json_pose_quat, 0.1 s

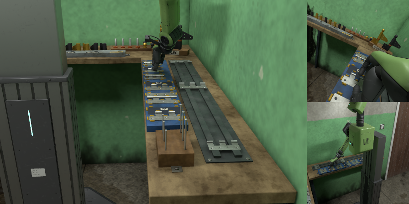R 184 -426 34, 17 22 -96, 99 -3 17, 17, tips 17 24 106, 17 68 108, 6 44 74, -10 40 66. Base. Camera -1130 -320 406, 93 -7 -37, -8 -100 0
{"arm": {"position": [0.184, -0.426, 0.034], "rotation": [0.019, -0.705, -0.695, -0.139], "gripper": 0.017, "thumb": [0.017, 0.024, 0.106], "index": [0.017, 0.068, 0.108], "middle": [0.006, 0.044, 0.074], "ring": [-0.010, 0.040, 0.066]}, "base": [0.000, 0.000, 0.000]}

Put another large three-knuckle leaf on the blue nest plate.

{"arm": {"position": [0.161, -0.442, 0.043], "rotation": [0.058, -0.710, -0.686, -0.145], "gripper": 0.021, "thumb": [0.017, 0.022, 0.106], "index": [0.017, 0.071, 0.108], "ring": [-0.010, 0.040, 0.065]}}
